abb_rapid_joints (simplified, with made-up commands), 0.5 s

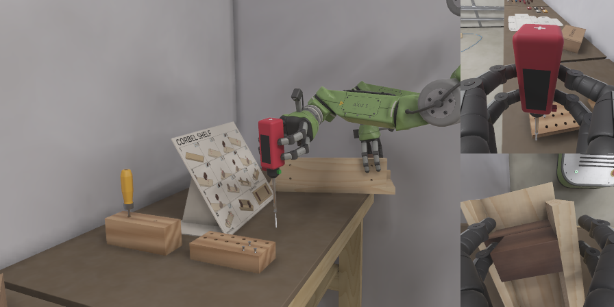R joints 28 -22 55 66 123 136 6, 364 -371 96, -17 -1 -99, -6 100 0, 101, tips 18 -58 147, 18 58 147, -18 59 146, -18 -59 147. L joints -20 -30 67 57 66 122 -42, 467 307 262, 22 92 -32, 98 -22 4, 34, tips 18 26 142, 18 -24 143, -18 -25 142, -18 26 143. Torso joints 825. Base. Camera 102 1188 420, 47 -87 -17, -88 -47 -4
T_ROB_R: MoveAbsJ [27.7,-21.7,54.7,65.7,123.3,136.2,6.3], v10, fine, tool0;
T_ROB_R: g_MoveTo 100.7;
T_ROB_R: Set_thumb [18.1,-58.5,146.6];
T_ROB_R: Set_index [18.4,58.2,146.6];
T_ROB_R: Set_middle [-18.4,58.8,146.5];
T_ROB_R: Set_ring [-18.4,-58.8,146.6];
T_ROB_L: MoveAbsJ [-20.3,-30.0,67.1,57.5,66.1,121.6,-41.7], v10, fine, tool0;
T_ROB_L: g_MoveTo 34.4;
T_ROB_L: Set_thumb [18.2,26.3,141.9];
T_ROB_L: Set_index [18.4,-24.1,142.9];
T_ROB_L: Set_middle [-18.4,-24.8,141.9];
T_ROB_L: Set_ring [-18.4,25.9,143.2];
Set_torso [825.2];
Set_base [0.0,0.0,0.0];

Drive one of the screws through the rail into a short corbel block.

T_ROB_R: MoveAbsJ [27.7,-21.7,54.6,65.7,123.4,136.2,6.3], v10, fine, tool0;
T_ROB_R: g_MoveTo 101.0;
T_ROB_R: Set_thumb [18.1,-58.7,146.6];
T_ROB_R: Set_index [18.4,58.8,146.8];
T_ROB_R: Set_middle [-18.4,58.9,146.4];
T_ROB_R: Set_ring [-18.4,-58.7,146.1];
T_ROB_L: MoveAbsJ [-32.4,-33.0,73.4,60.8,70.7,143.5,-44.2], v300, fine, tool0;
T_ROB_L: g_MoveTo 18.9;
T_ROB_L: Set_thumb [18.2,-23.7,113.9];
T_ROB_L: Set_index [18.4,36.1,82.7];
T_ROB_L: Set_middle [-19.4,36.1,93.9];
T_ROB_L: Set_ring [-18.4,-37.3,84.0];
